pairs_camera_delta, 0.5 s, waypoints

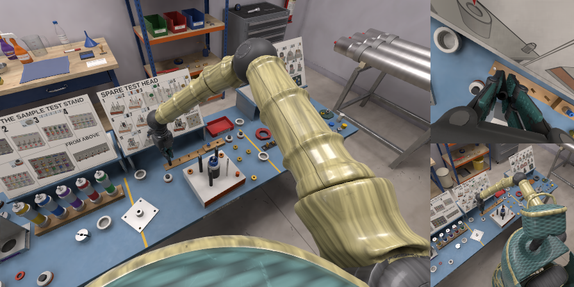R -241 55 1011, 1 67 75, 73 -52 45, 11. Head -16 48. Camera 884, 0 -67 -74

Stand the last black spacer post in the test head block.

position x=+4 y=-23 z=-25 rotation rx=+0.0 ry=-0.9 rz=-0.9 grip=-5
